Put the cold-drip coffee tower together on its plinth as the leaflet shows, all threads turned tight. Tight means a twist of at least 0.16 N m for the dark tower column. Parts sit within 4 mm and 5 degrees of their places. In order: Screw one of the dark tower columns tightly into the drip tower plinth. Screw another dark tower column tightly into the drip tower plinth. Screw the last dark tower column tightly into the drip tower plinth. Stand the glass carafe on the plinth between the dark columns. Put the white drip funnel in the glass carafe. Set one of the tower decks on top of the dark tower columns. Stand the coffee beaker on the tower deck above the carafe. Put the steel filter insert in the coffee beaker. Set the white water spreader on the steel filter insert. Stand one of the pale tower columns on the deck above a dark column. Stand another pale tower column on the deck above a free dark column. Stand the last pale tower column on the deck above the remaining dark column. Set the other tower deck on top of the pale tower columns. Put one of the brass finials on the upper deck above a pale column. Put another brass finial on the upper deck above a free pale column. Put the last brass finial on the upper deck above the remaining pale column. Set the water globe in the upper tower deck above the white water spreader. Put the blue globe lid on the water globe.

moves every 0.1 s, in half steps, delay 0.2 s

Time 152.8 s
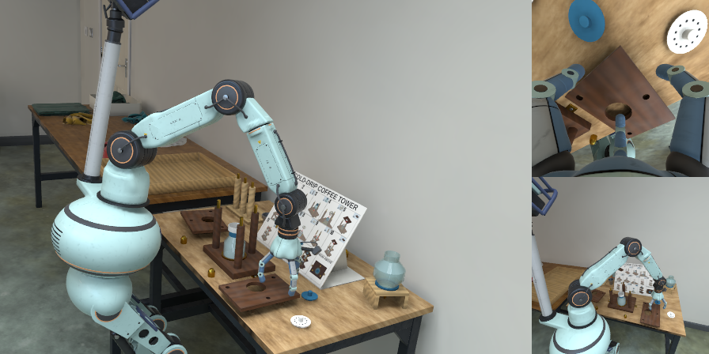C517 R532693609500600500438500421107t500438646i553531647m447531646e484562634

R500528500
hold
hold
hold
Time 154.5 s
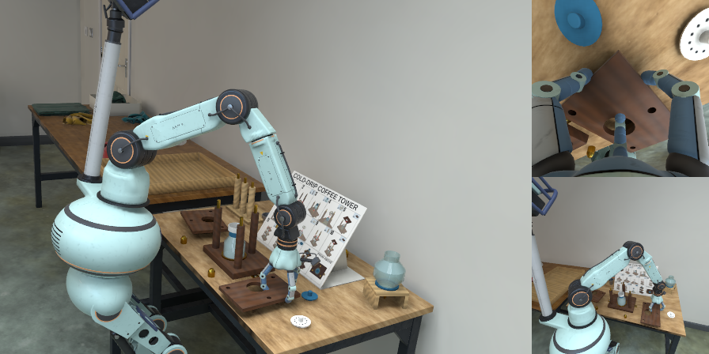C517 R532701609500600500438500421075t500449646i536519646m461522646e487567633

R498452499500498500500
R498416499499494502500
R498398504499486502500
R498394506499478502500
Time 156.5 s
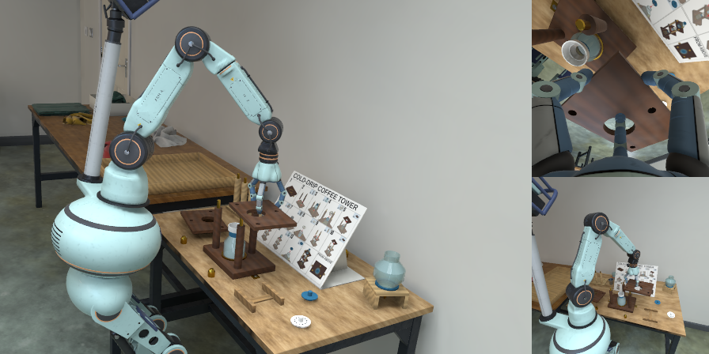C517 R512650659500600500571500430075t500450646i536520646m461522646e449528662

R486514538502496501500i459482480
hold
Rm542476479
R501498498500500500500
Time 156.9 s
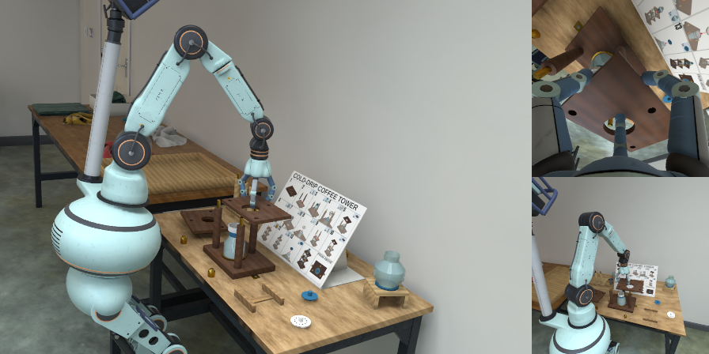C517 R506653674499600500579501438075t500450646i536520646m461522646e447527666

hold
R493500510
R483500525
R471500542498502499500
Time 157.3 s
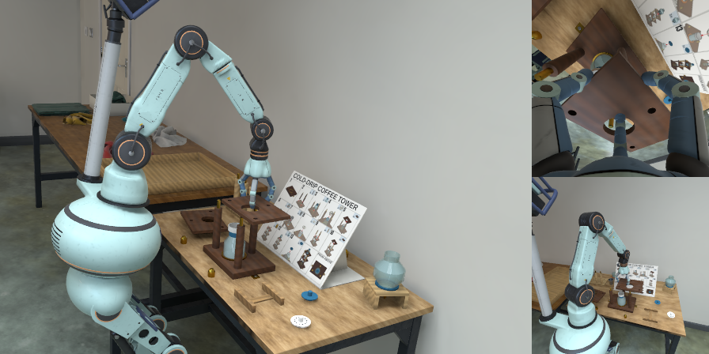C517 R506653675499600501578501438075t500450646i535520646m461522646e447527666

R463502556
R466500553498502499500
R472500540
R483504525
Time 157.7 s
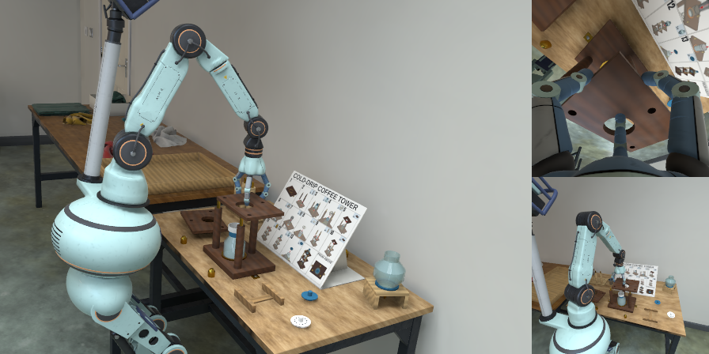C517 R500654683500600500578500437075t500450646i535520646m461522646e443526668

R493510510
R499520502
R501530498
R501536498i459482480m543477479
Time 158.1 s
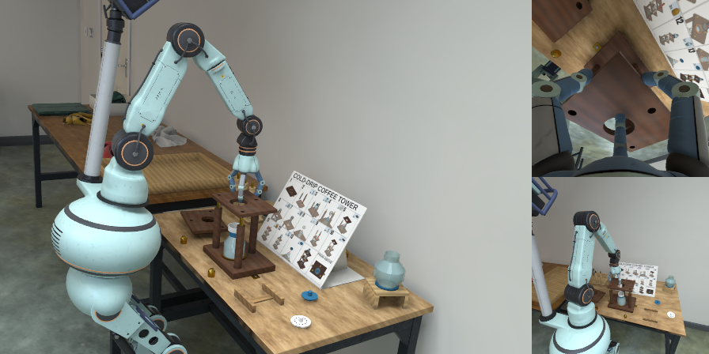C517 R496654689500600500577500437075t500450646i535520646m461522646e442526670

R500536500
R500524500
R500510500
hold
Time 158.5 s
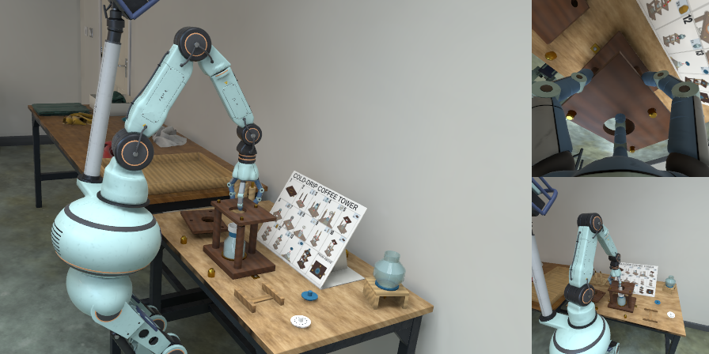C517 R496661689500600500577500437075t500450646i535520646m461523646e448529672

hold
Rt500521497i472487490m530484490
R500500500t500505500i493497499m508496499
Rt500498500i501501500m499501500
R500500500t500497500i503502500m498501500
Rt500494500i507504500m494503500
Rt500486500i518510500m487508500
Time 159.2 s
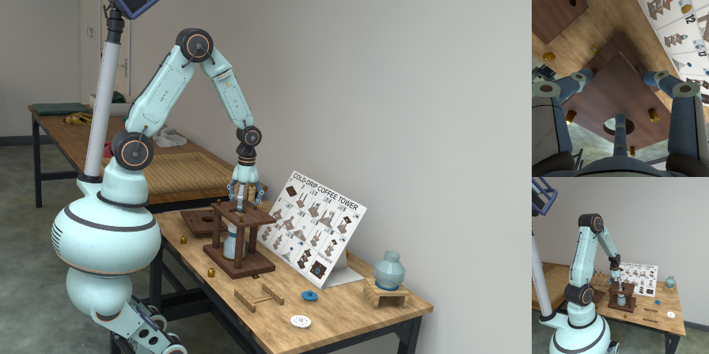C517 R496663689500600500577500437077t500450646i536521646m460523646e449529673

Rt500489500i515509500m486509499
Rt500496500i510505500m492505500
Rt500504500i499499500m501500500
R500490500t500517500i489494500m511493500
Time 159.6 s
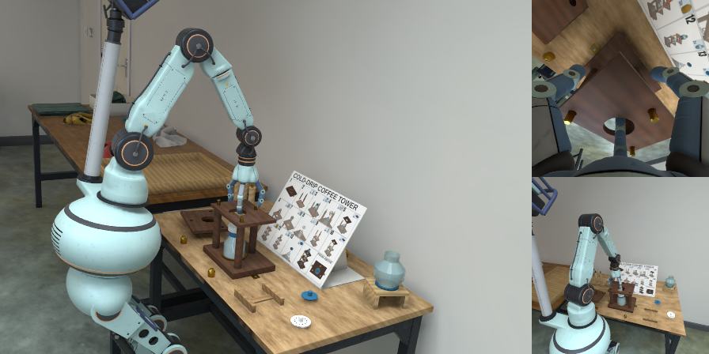C517 R496663689500600499577500437099t500439646i547527647m451528647e449529673

R500478500i489494500
R500466500t500510500i491495500m510494500
R500458500t500491500m505497500
R508454512t500490500i499499500m502499500
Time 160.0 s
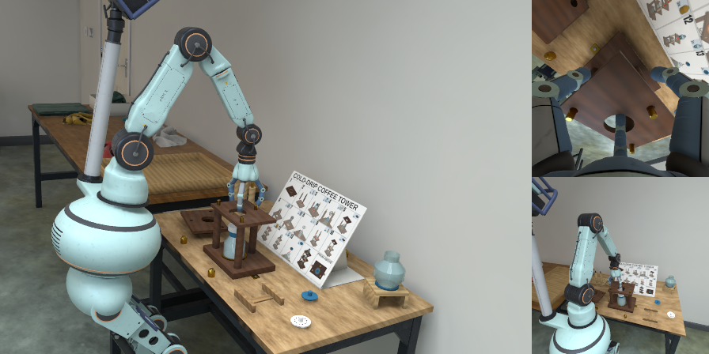C517 R496661689500600499578500437088t500449647i545526646m454527646e447528672

R522456531t500504500i486492498m514492498
R539458556500496500500t500505500i499499500m502499500
R557454581500492500500t500505500
R566452594501488503500t500503500i502501501m499501501
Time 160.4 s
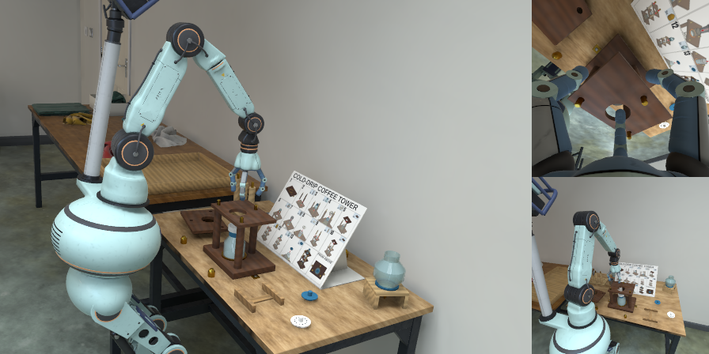C517 R498651692500600499578500437082t500445647i539523646m460523646e442526670

R570452600502486501500t500504500i503502501m497502501
R570452600501484498500i502501500m498501500
R570452600501480498500m498501500
R570454600500476500500
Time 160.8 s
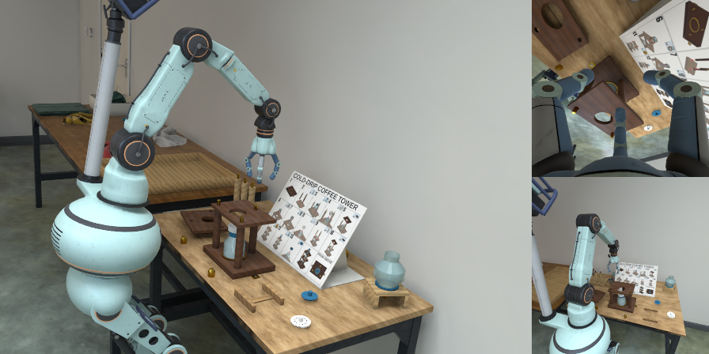C517 R511641711499600499582500443075t500452647i538522647m462522647e448530677

R569458599500474500500
R566466596503472499500
R562478588503472499500
R557494579501470498500
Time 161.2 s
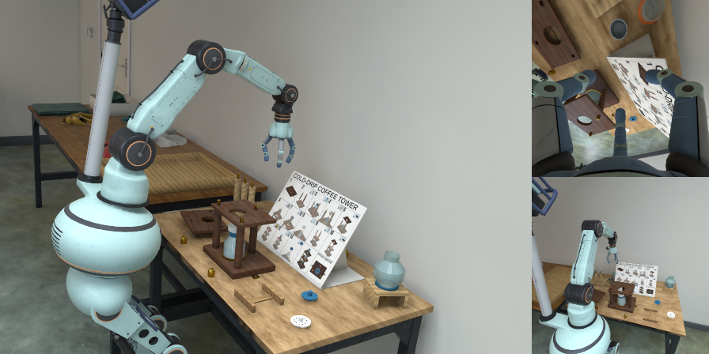C517 R526631734499600499591500458077t500454647i540523647m460523647e458540688

R550512567501470498500
R543530558503472499500
R534546547503472499500
R527564538501474498500
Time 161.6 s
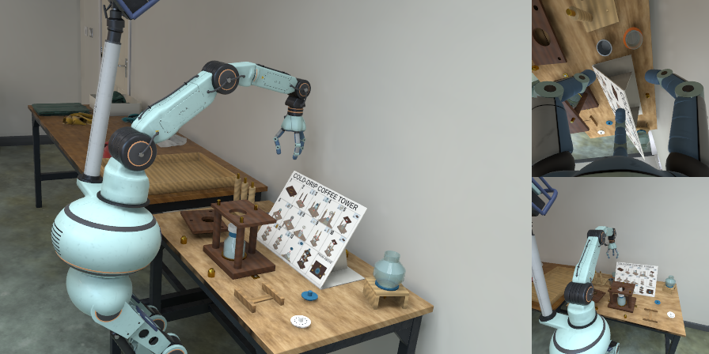C517 R538629751499600499598500480077t500454647i540523647m460523647e469558699

R522582529501476498500
R517600520501480498500
R511614511501484498500
R504622506501486498500
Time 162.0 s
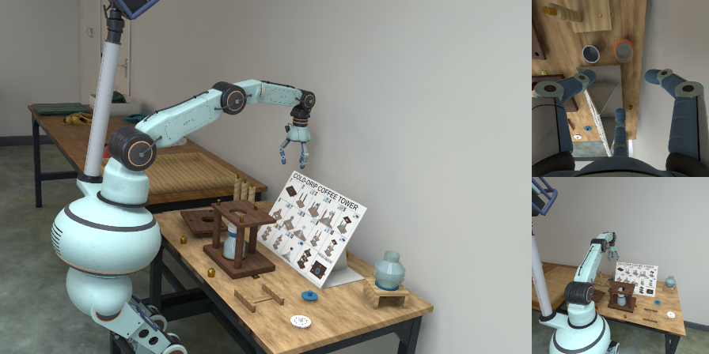C517 R543640759500600499600500497077t500454647i540523647m460523647e476575707

R501626503500488500500
R500608500502492501500
R501582498
R501544498501498498500
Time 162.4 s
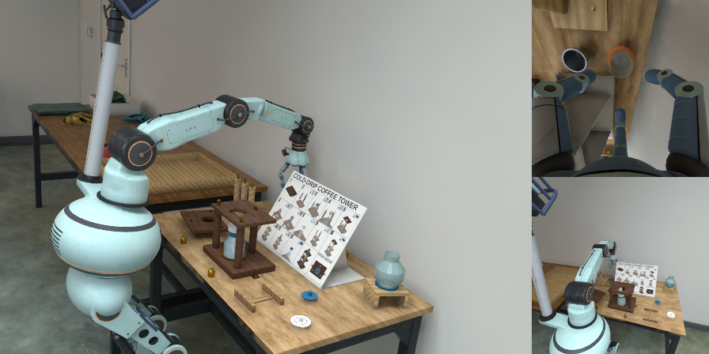C517 R545665762500600499600500509077t500454647i540523647m460523647e478587709

R500518500
hold
hold
R500502500
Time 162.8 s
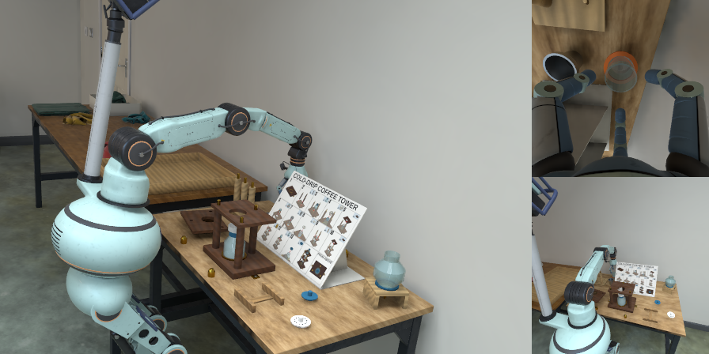C517 R545680762500600500599500513077t500454647i540523647m460523647e480592710

R500522500
R499544502
R499552502
R502546501
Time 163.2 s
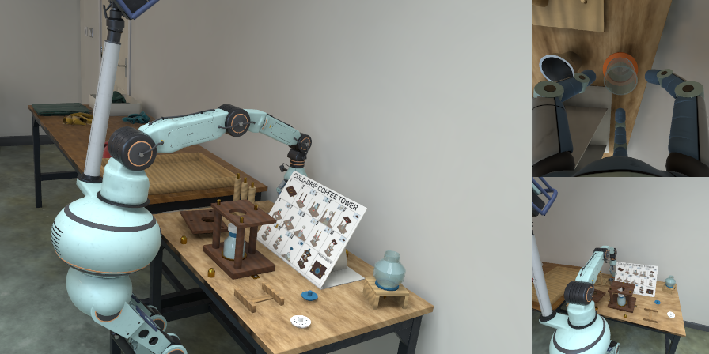C517 R545684762500600500599500512077t500454647i540523647m460523647e480593710

R500530500
hold
R500500500
hold
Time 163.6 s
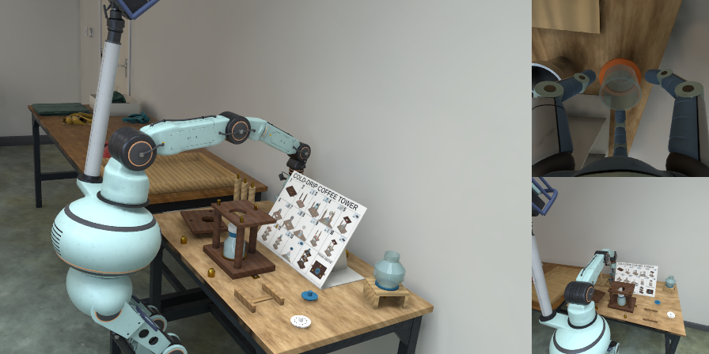C517 R545692762500600500599500512077t500454647i540523647m460523647e481600711

Rt500506500i495497500m505497500
Rt500512500i489494500m510494500
Rt500512500m510494500
Rt500512500i489494500m511494500
